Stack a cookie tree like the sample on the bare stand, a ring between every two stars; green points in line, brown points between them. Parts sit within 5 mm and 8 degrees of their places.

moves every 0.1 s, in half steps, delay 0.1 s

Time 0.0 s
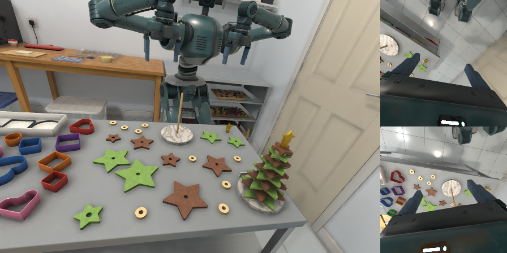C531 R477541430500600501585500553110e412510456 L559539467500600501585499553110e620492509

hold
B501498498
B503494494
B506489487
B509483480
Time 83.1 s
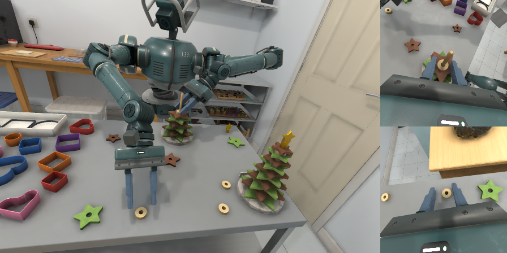C531 R486598311519571432404500473039e429542405 L501578400439571465450500587035e597525457

L541466517500500500525
L573466521500504500500
L596482518500508500500
L608502510500512500500
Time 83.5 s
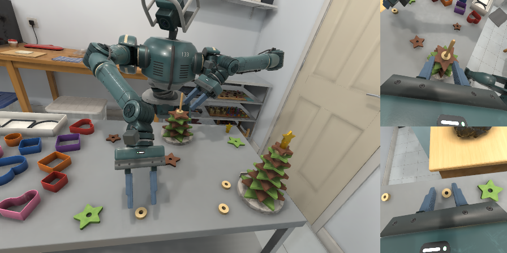C531 R486598311520571432404500472039e429542405 L512572403438571466452500588048e603527465

L610518503500514500500
L608530497502514499500
L607536496502514499500e519532547
L607540496500514500500e514526541
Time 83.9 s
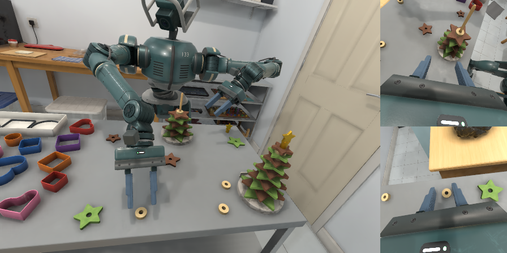C531 R486598311520571432404500472039e429542405 L535576404435571472460500592060e612538480

L605542494500512500500e509522529
L604548493500512497500
L597550493499512498500
L580556495499510498500
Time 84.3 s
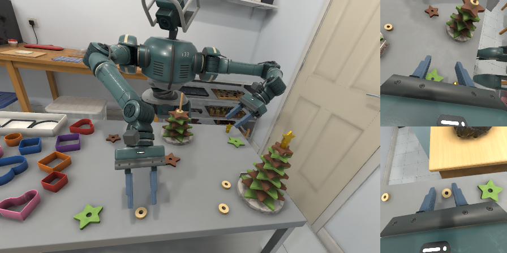C531 R486598311520571432404500472039e429541405 L556586403433571478469500595060e614543486

L561556498500508500500
L533546498
L512532498
L502520499500500497500
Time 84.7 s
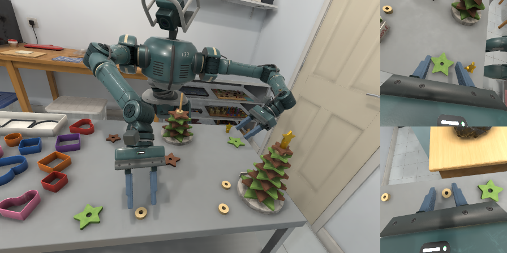C531 R486598311519571432404500473039e429541405 L567596402431570482474500596060e614547486

L500512500
hold
hold
hold
L497514500
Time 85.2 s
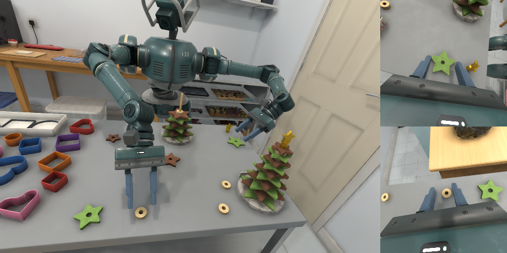C531 R486598311519571432404500473039e429541405 L567598402432571482474500596060e614547486

L496530501
L496536501
L497530500500500500497
L500518500
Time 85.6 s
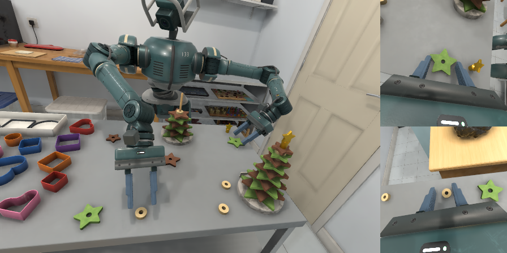C531 R486598311519571432404500472039e429541405 L567603402432571482474500596060e614548485

L500510500500500500497
hold
L500502500500500500497
hold
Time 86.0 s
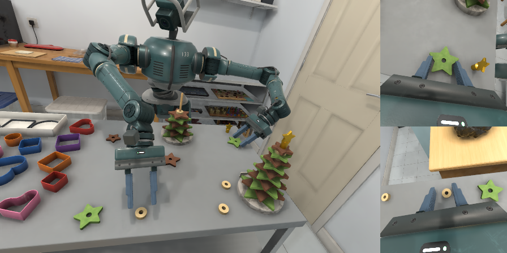C531 R486598311519571432404500472039e429541405 L566606402432571482474500597054e614549485

L500500500500500500497
hold
L500500500500500500497
hold
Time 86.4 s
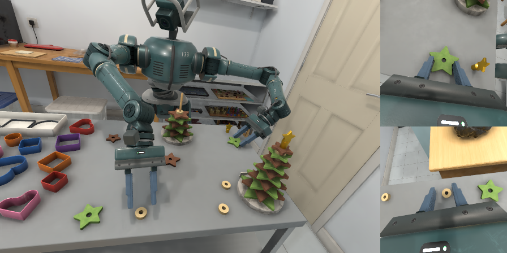C531 R486598311519571432404500473039e429541405 L566606402432571482474500597048e614549485

L500500500500500500497
hold
L500498500
L500480500500500500497
L494454500
L476430500500496500500e501478510
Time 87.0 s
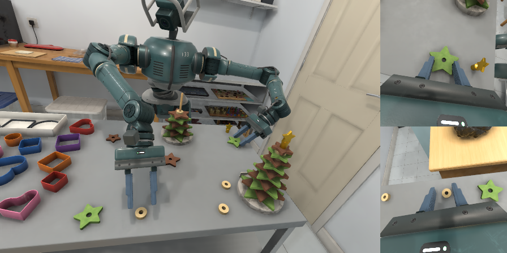C531 R486598311519571432404500473039e429541405 L566604403432571482474500597045e614549485

L453416501500492500500e501472510
L435414500500488500500
L426420500500486500500
L423424500498486501500
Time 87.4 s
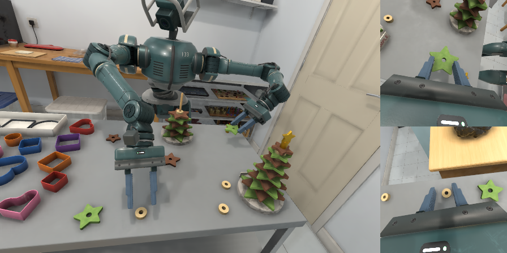C531 R486598311519571432404500473039e429542405 L558588402433571478469500595045e614544487

L421426499500486503500
L419426501501486502500
L419426501500486500500
L419428501500486500500e483452467
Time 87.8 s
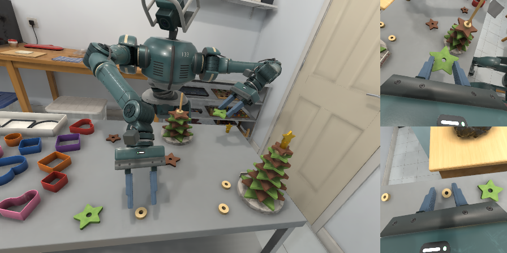C531 R486598311519571432404500473039e429542405 L542572402436571471459500591045e613539484

L416430500501486502500e479444466
L413434500501486502500
L411442500500486503500
L411460500498488501500
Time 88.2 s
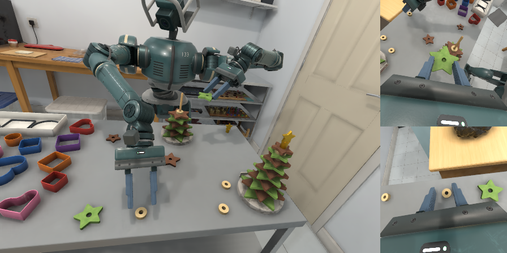C531 R486598311519571432404500473039e429542405 L524558402439571465450500587045e608528476

L416480500500490500500
L436498499501494502500
L460508500
L482510500
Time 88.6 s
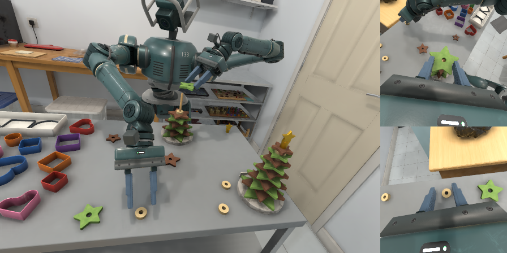C531 R486598311519571432404500473039e429542405 L507552402442571460444500583045e600518467

L493510498
L497506497
L499504498
L500502500
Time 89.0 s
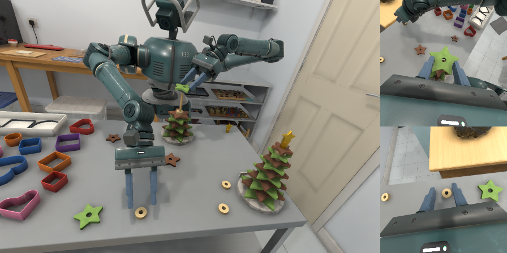C531 R486598311519571432404500472039e429542405 L505554401441571460444499583045e599518465

hold
hold
R499516498 L496504498e496490501
R496530495 L493510498499498498500e493490498
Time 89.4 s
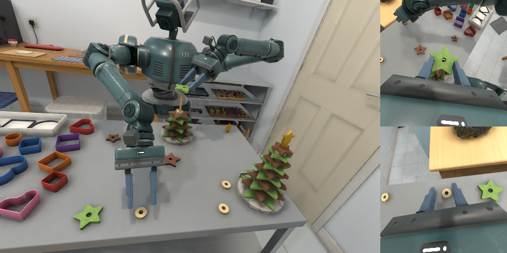C531 R486598311519571432404500472039e429542405 L505555401441571460444500583045e599518465

R497536497 L494514500e496498495
R499528498500500500497 L497516500500500500500e500502497
R500520500 L500520500
R500510500500500500497 L500526500
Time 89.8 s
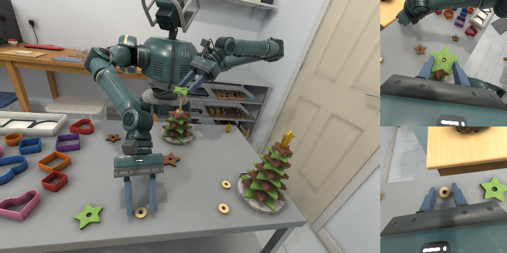C531 R485604310519571432404500473036e430545404 L504557401442571460443500582045e598517464

L500540500
R500500500500500500497 L500550500
R500500500 L500562500
R500500500500500500497 L500564500
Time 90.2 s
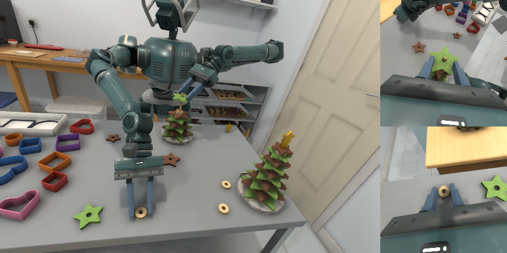C531 R485606310519571432404500473030e430546404 L504565401442571460443500582045e599519463

L500550500
R500500500500500500497 L500530500500500500510
L500514500
R500500500500500500497
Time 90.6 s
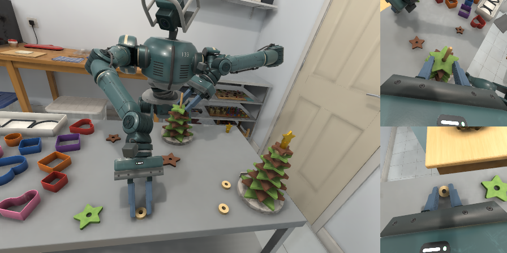C531 R485606310519571432404500473025e430546404 L504576401442571460443500582045e599523461

hold
hold
R500500500500500500496
R500500500500500500508
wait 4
R500474503 L518482509
R502448512 L536464514500496500497
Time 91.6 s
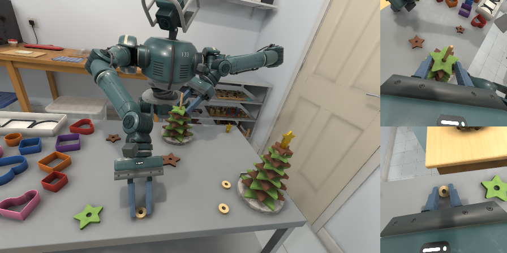C531 R485606310519571432404500473025e430546404 L504576401442571460443500582055e599523461

R507428536500498500500e468434506 L550462500503484500500e522492544
R512430563500494500500e457420511 L553478476506472500497e509486529
R512436582500492500500 L547492460507464499500
R514444590501490502500 L537504458507462499497
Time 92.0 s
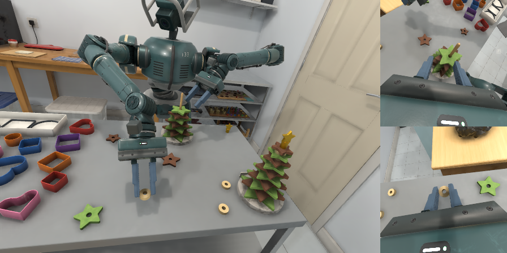C531 R486593317521570432404500471025e424534406 L513570400446571455435498576049e603522469

R514448593501488502500 L528508455507462499500
R515448595500488500500 L525512455508460501497
R516448596502488499500e465448527 L524512454507460499500
R516450596503488500500e472448529 L524514454506462500497
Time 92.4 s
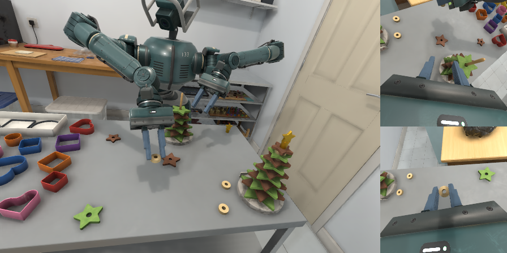C531 R489581337526570434407500464025e414521410 L520571391460574446416495554043e600518466

R516450596501488502500 L524514454506462500500
R516450596501488502500 L522516455508460501500
R517450594500488500500 L522516455507460499500e464482467
R518450595502488499500 L522516455507460499500e463484466
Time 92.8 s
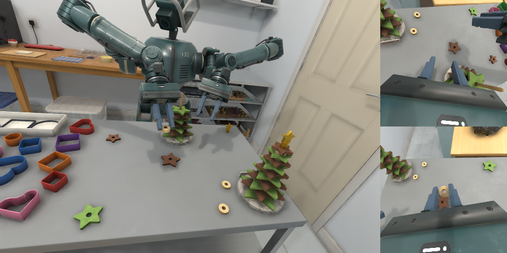C531 R493570357531571436410500456025e408511416 L525574382476577441404493529040e594516460

R516450596500490500500 L520514456506462500500e463490466
R516450596501490502500 L520518456507462502500e463496463
R516452596501488502500 L522518455507460499500
R515456595503488500500 L522516455507460499500
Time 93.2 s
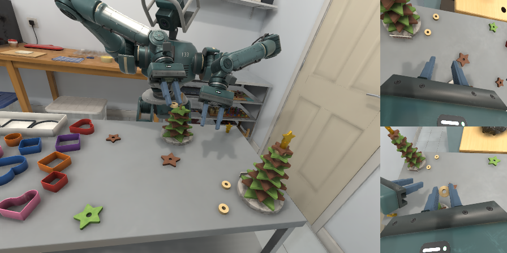C531 R496560377536570439414500449025e405503423 L529578372493580440400492500040e587513453

R516466589500490500500e499468530 L520516456507462499500
R517480578500494500500e508468528 L522516458506462500500
R514496556 L522516458506462500500
R509506532 L522516455506462500500
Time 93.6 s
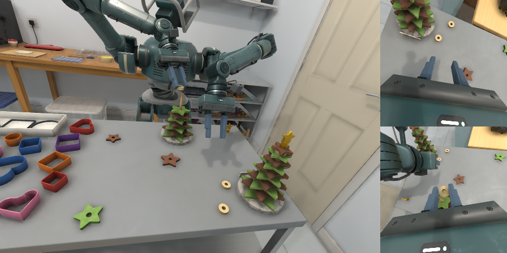C531 R499552395540570441418500443025e405496429 L534581363510583445404493472040e578514445

R505510512 L522518455508462501500
R503510503 L520518456508460501500
L520518459507460499500
R502504499 L520520459506462500500
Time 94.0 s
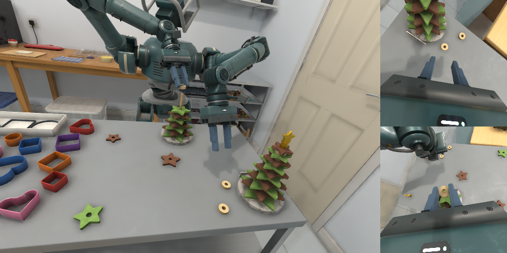C531 R501554399540571442418500443025e407495429 L538585354524586455416495446040e568518437

L522522458506462500500
R500502500 L522526458506462500500
L520536459506466498500
R500500500 L517542462504474499500
